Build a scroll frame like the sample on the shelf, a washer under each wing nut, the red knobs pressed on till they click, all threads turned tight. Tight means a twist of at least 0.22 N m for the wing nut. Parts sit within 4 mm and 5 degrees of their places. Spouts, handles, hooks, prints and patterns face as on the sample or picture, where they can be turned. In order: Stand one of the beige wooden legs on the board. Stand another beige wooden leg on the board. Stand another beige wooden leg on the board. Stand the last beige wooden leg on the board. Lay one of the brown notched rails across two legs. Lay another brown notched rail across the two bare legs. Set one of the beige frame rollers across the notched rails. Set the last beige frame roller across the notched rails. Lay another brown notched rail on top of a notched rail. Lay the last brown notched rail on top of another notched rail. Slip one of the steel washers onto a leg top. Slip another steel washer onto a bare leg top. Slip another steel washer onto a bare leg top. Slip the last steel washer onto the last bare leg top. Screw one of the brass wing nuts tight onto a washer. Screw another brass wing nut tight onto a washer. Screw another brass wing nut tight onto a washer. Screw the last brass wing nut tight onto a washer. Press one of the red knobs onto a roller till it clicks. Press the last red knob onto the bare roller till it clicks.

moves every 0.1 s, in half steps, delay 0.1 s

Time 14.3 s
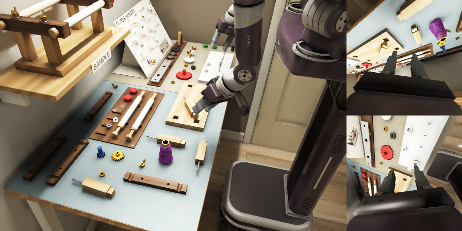C539 R549632539468595503593531521051e572508535 L522636429456586525422477442038e546516412

R454516430505418520500 L527468464478454471500
R455516427503418520500 L529466466491440467500
R455516427501420522500 L530468470503434465500
R455516427500422526500 L527470476513436462500
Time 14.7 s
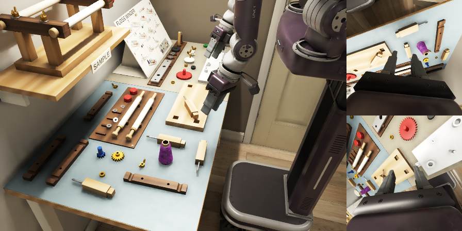C539 R539636524460590486560537571051e567515531 L528629421472596498438481424038e551505423

R457514427498426529500 L522474481513444466500
R459514427496426529500 L518478483510456470500
R460514431494426529500 L510488488504474483500
R463514435492428531500 L503494495499490494500
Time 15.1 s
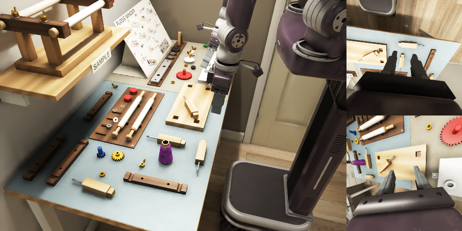C539 R529639508457582463506543590051e562523529 L533624417498600500471499404038e554499421

R467514436490428532500
R471514439492430531500 L500498502500500500500
R472514443493430533500
R474516445495430535500
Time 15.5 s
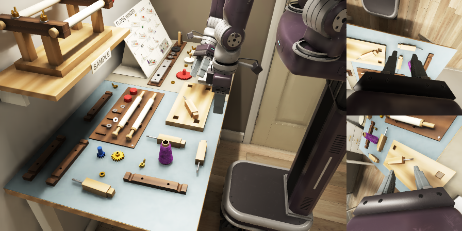C539 R521642494466572439451542576051e556534529 L533624417501600500475500403038e554499421

R479516448497428535500
R481516454500428532500
R485518462502428532500 L502498500
R487520467506428531500
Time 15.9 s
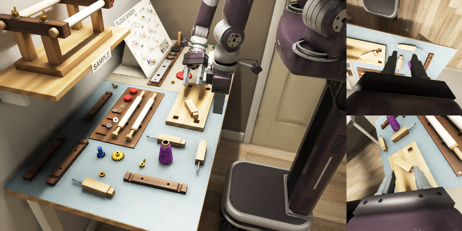C539 R516646483487565425412526539051e551545526 L533624417500600500475500403038e554499421

R492520475510430531500
R495520480514434526500
R500518488513446520500
R503514495510460515500
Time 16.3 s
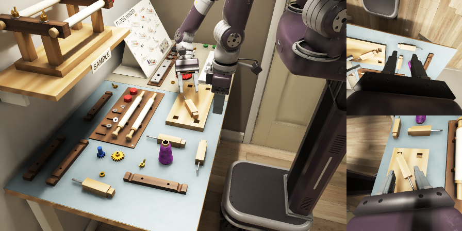C539 R514650477511570429401505490051e549555520 L533624417500600500475500403038e554499421

R504508499507480507500
R502500502503494504500
R502498502
hold
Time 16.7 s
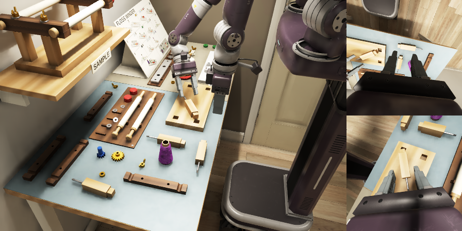C539 R514653476519574436404500472051e548558517 L533624417500600500475500403038e554499421

R504502499
R507522489
R509544481
R509550481
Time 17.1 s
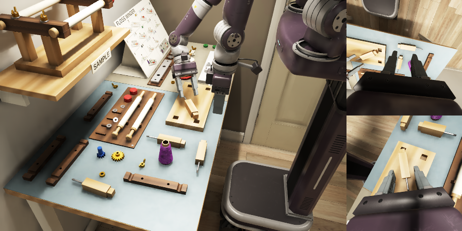C539 R515655475518574436404500472051e549559516 L533624417500600500475500403038e554499421

R506542485
R505522491
R504506497
hold
